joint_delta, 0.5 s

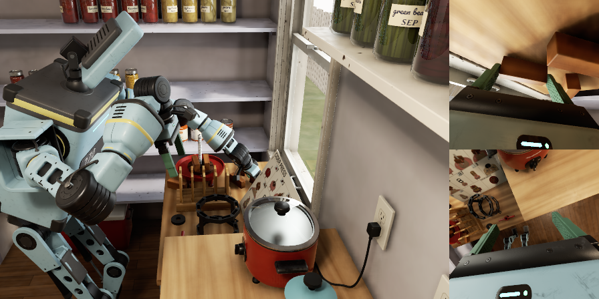R joints 115 47 -57 115 -86 115 -113, 443 -234 490, 26 0 -97, 0 -100 0, 110. L joints 94 25 -123 39 -107 39 -99, 680 426 37, 41 34 -85, -66 75 -1, 93. Torso joints 455. Base. Camera 638 -1146 1004, -6 89 -46, 100 8 1

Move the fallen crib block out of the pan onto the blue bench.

L496496499493499499501517 B500500500
